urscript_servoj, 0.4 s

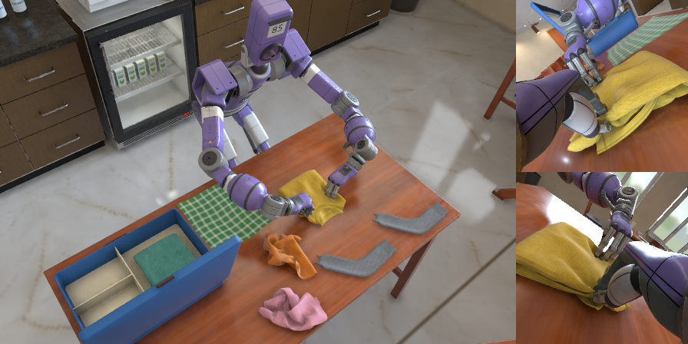R joints 103 39 -61 59 121 -75 -76, 622 -153 30, 3 32 -95, 8 94 32, 0, tips 14 38 125, 20 51 126, 5 50 127, -13 48 122. L joints 99 23 -56 67 103 -65 -58, 617 -10 22, 3 -32 -95, -8 95 -32, 3, tips 15 -36 125, 22 -54 127, 4 -53 126, -13 -48 122. Torso joints 261. Base. Camera 1311 -956 1486, -50 41 -77, 61 80 3
servoj([1.7997, 0.6737, -1.0591, 1.0378, 2.1078, -1.3025, -1.3224]) # right
rq_move(255) # right
set_thumb([0.014, 0.038, 0.125]) # right
set_index([0.020, 0.051, 0.126]) # right
set_middle([0.005, 0.050, 0.127]) # right
set_ring([-0.013, 0.048, 0.122]) # right
servoj([1.7235, 0.3935, -0.9701, 1.1612, 1.7893, -1.1376, -1.0203]) # left
rq_move(247) # left
set_thumb([0.015, -0.036, 0.125]) # left
set_index([0.022, -0.054, 0.127]) # left
set_middle([0.004, -0.053, 0.126]) # left
set_ring([-0.013, -0.048, 0.122]) # left
set_torso([0.261])
set_base([0.000, 0.000, 0.0000])

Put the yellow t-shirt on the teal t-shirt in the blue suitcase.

set_thumb([0.017, 0.057, 0.119]) # right
set_index([0.020, 0.040, 0.122]) # right
set_middle([0.005, 0.044, 0.123]) # right
set_ring([-0.013, 0.047, 0.122]) # right
servoj([1.7485, 0.3937, -0.9925, 1.1702, 1.7607, -1.1531, -0.9815]) # left
rq_move(155) # left
set_thumb([0.015, -0.021, 0.124]) # left
set_index([0.021, -0.075, 0.124]) # left
set_middle([0.004, -0.074, 0.125]) # left
set_ring([-0.012, -0.072, 0.122]) # left
set_base([0.000, 0.000, -0.0001])
